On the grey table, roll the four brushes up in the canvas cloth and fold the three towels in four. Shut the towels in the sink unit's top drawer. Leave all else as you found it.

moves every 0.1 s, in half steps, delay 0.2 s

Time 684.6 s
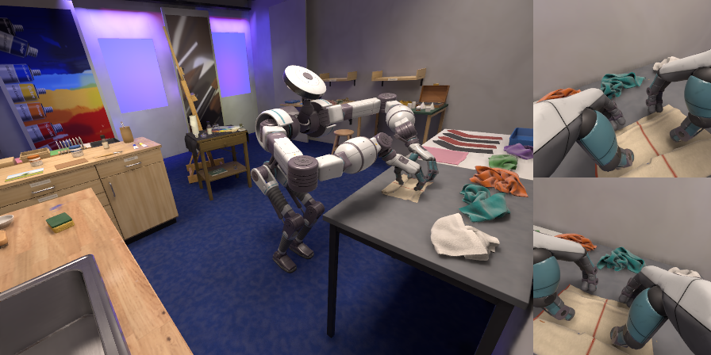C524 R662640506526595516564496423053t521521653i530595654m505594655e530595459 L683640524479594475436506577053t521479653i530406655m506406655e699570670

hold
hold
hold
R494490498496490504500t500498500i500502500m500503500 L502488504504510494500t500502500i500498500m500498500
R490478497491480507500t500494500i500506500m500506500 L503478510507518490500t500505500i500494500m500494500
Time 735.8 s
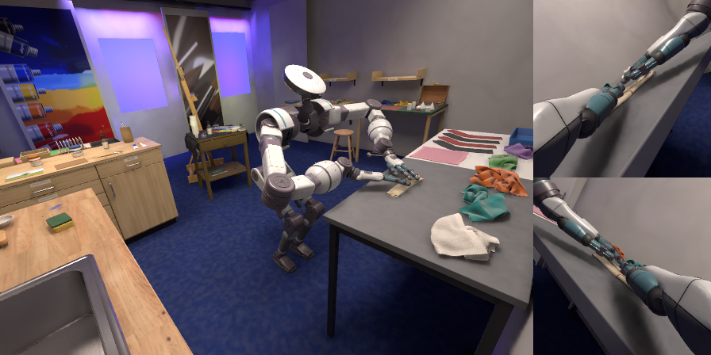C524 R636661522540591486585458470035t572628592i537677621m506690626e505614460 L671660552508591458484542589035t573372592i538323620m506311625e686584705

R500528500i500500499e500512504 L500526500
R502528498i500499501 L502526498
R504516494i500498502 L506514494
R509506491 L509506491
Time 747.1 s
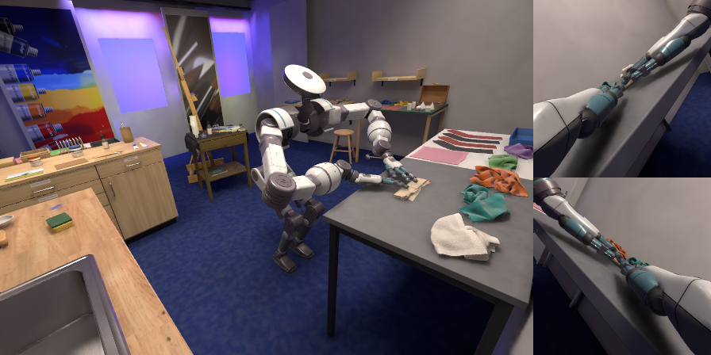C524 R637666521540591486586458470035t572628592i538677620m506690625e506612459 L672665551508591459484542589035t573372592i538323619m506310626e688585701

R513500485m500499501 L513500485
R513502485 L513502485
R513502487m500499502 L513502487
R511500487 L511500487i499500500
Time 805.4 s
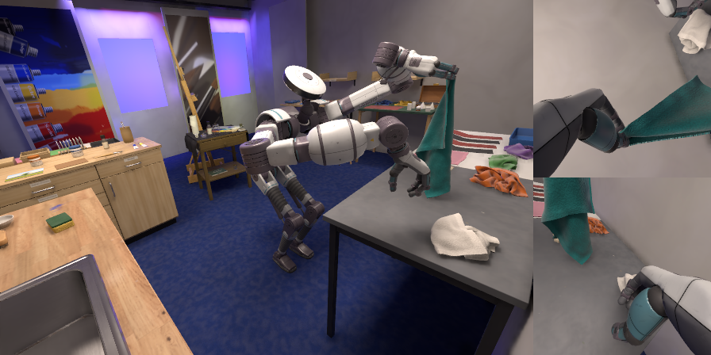C524 R619611443488597521596517479039t521528653i530588655m506588654e489572455 L679521499594534501498503600000t521452654i525434655m506438655e688531614

hold
hold
hold
hold
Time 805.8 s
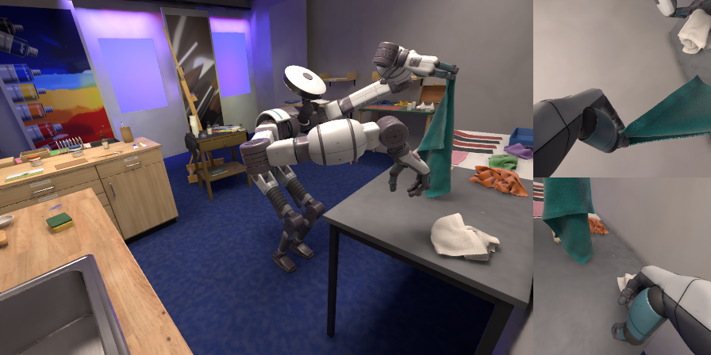C524 R619611443488597521596517479039t521528653i530588655m506588654e489572455 L679521499594534501498503600000t521452654i525434655m506438655e688531614

hold
hold
hold
hold
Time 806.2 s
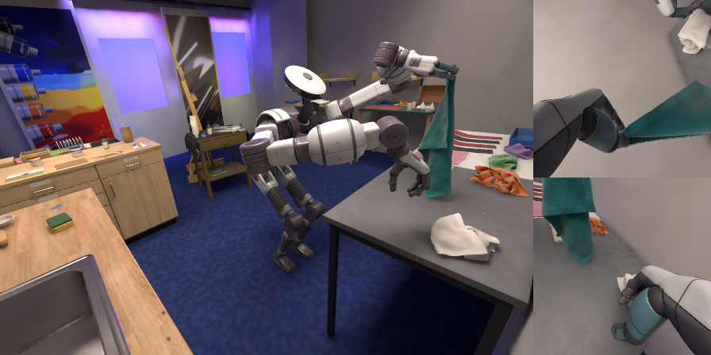C524 R619611443488597521596517479039t521528653i530588655m506588654e489572455 L679521499594534501498503600000t521452654i525434655m506438655e688531614

hold
hold
hold
hold
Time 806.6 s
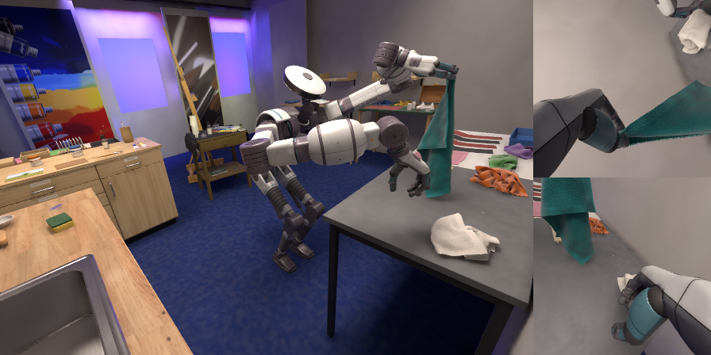C524 R619611443488597521596517479039t521528653i530588655m506588654e489572455 L679521499594534501498503600000t521452654i525434655m506438655e688531614

hold
hold
hold
hold
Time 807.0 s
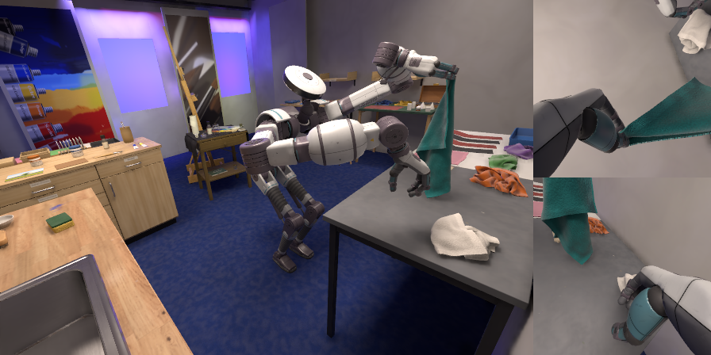C524 R619611443488597521596517479039t521528653i530588655m506588654e489572455 L679521499594534501498503600000t521452654i525434655m506438655e688531614

hold
hold
hold
hold
hold
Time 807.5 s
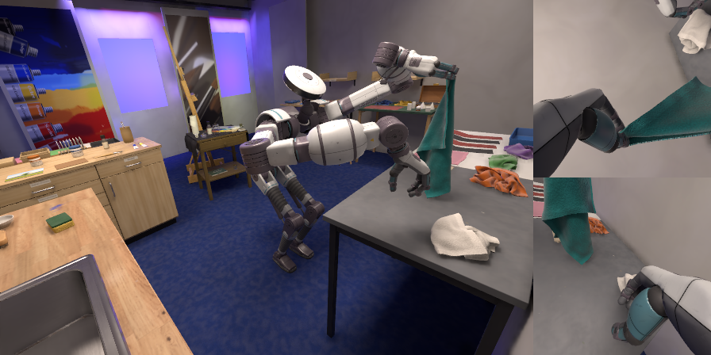C524 R619611443488597521596517479039t521528653i530588655m506588654e489572455 L679521499594534501498503600000t521452654i525434655m506438655e688531614

hold
hold
hold
hold
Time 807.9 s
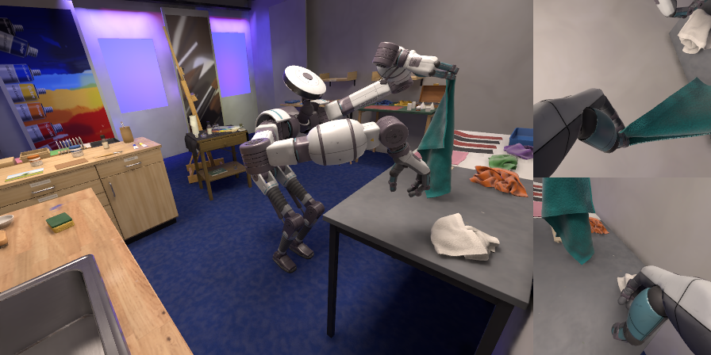C524 R619611443488597521596517479039t521528653i530588655m506588654e489572455 L679521499594534501498503600000t521452654i525434655m506438655e688531614

hold
hold
hold
hold
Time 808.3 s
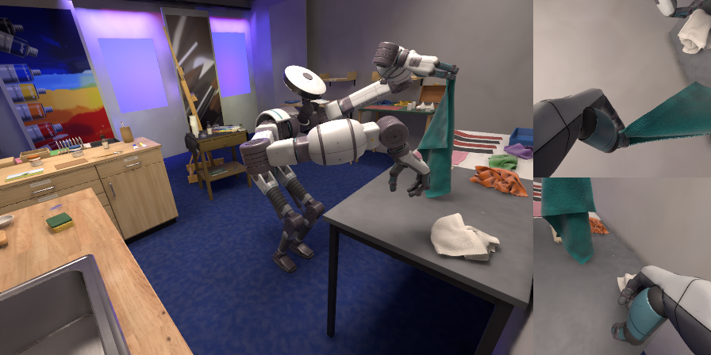C524 R619611443488597521596517479039t521528653i530588655m506588654e489572455 L679521499594534501498503600000t521452654i525434655m506438655e688531614

hold
hold
hold
hold
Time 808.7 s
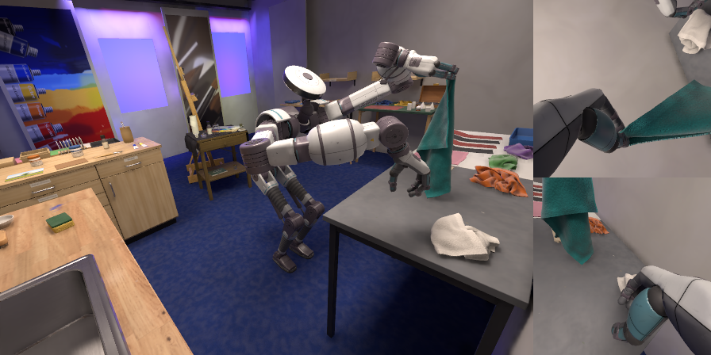C524 R619611443488597521596517479039t521528653i530588655m506588654e489572455 L679521499594534501498503600000t521452654i525434655m506438655e688531614

hold
hold
hold
hold
hold
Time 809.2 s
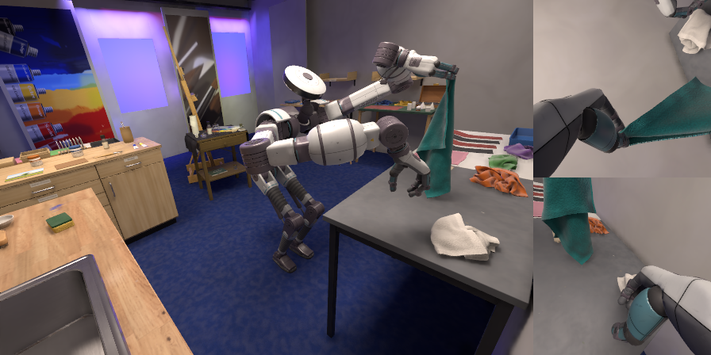C524 R619611443488597521596517479039t521528653i530588655m506588654e489572455 L679521499594534501498503600000t521452654i525434655m506438655e688531614

hold
hold
hold
hold
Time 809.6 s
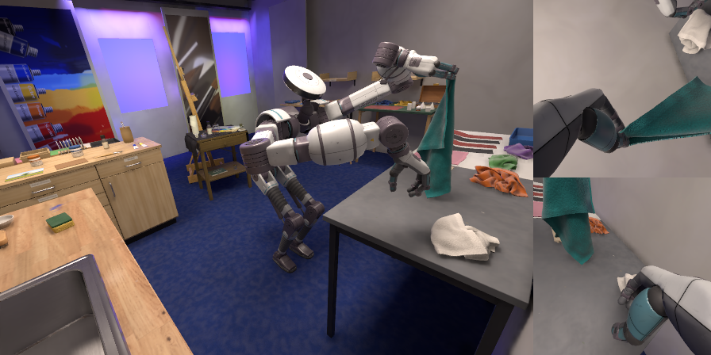C524 R619611443488597521596517479039t521528653i530588655m506588654e489572455 L679521499594534501498503600000t521452654i525434655m506438655e688531614

hold
hold
hold
hold
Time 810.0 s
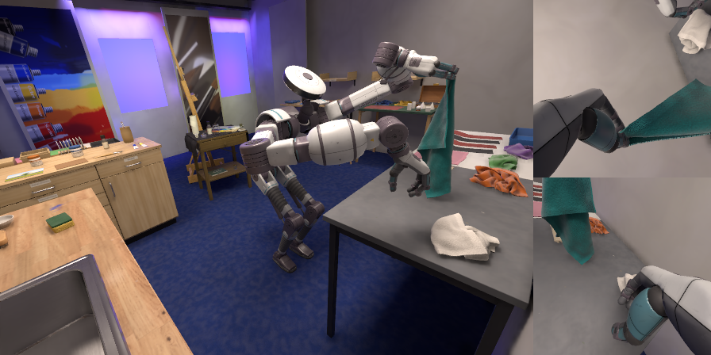C524 R619611443488597521596517479039t521528653i530588655m506588654e489572455 L679521499594534501498503600000t521452654i525434655m506438655e688531614

hold
hold
hold
hold
